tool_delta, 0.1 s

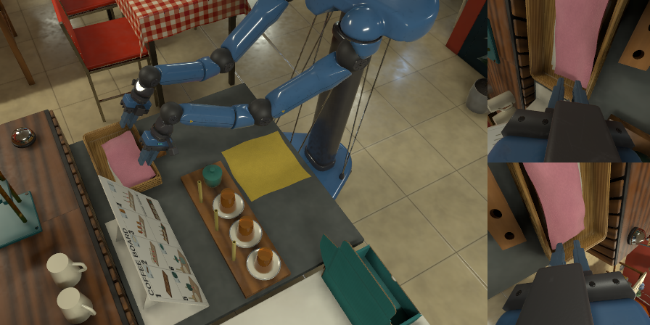R -407 1241 1086, -48 84 -26, -74 -55 -40, 20. L -314 1241 914, -48 84 -26, 74 54 39, 20. Base. Camera 2130, 2 81 59, 100 -3 0

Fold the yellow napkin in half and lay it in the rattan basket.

R500501489500500500500 L499499490500500500500 B500500500
